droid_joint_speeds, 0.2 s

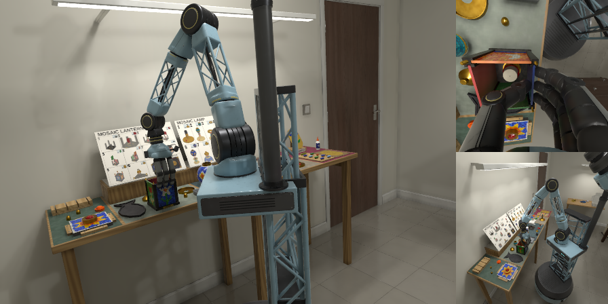R joints 70 19 38 135 -13 38 -148, 396 -221 125, -7 12 -99, -59 80 14, 0, tips 0 -12 176, 30 11 178, 0 11 178, -30 11 179. Torso joints 521. Base. Camera 20 1085 502, 5 -98 -20, -100 -4 -9

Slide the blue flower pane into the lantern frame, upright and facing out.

[0.00, 0.00, 0.00, 0.00, 0.00, 0.00, 0.00, 0.98, 0.000, -0.011, -0.002, 0.000, 0.011, -0.003, 0.000, 0.011, -0.003, 0.000, 0.011, -0.002, 0.000, 0.000, 0.000, 0.00]
